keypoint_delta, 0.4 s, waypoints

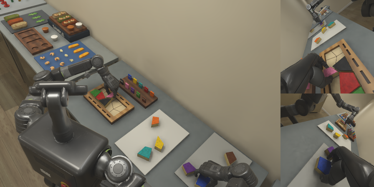R 343 940 364, 0 100 0, -76 0 65, 35, tips 15 12 124, 15 82 126, 6 44 74, -10 40 66, -21 39 59. L -119 931 858, 1 100 0, -80 1 60, 13, tips 15 -27 124, 15 -67 126, 6 -45 63, -10 -43 56, -22 -42 51. Base. Camera 986, 4 73 69, 100 -6 0

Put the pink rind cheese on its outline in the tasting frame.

R500500500504500497497500503t500498500i500501500m500500500r500500500l500500500 L501509501511500492490501508t500490498i501510498m500500500r500500500l501500500 B500500500
